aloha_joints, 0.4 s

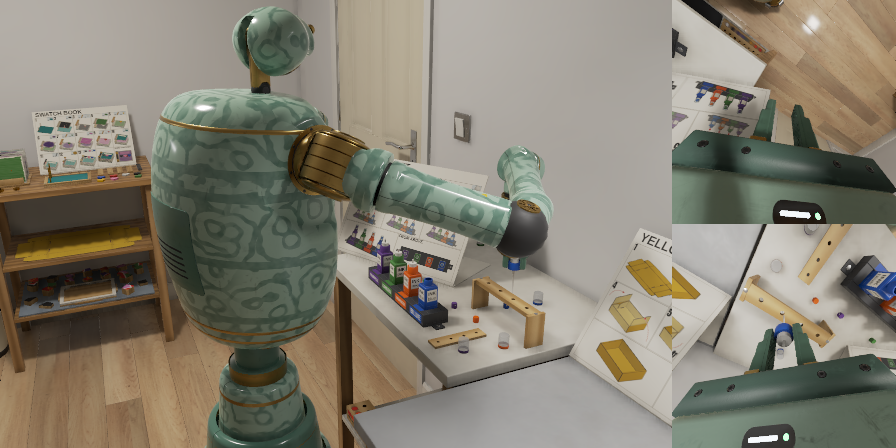R joints 65 51 -61 100 113 -119 52, 479 -290 164, 2 1 -100, -53 85 0, 25. L joints 79 72 -81 109 117 -104 77, 420 379 177, 0 -1 -100, -14 99 -1, 24. Torso joints 378. Base. Camera -541 -1064 691, 55 77 -33, 81 -59 -3
[1.387, 1.259, -1.410, 1.904, 2.035, -1.807, 1.350, 0.22, 1.142, 0.890, -1.069, 1.750, 1.967, -2.077, 0.902, 0.22, 0.378, 0.000, 0.000, 0.000]

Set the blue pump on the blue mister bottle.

[1.389, 1.260, -1.410, 1.905, 2.037, -1.809, 1.351, 0.22, 1.297, 0.840, -1.123, 1.942, 2.219, -2.274, 0.869, 0.14, 0.377, 0.000, 0.000, 0.000]
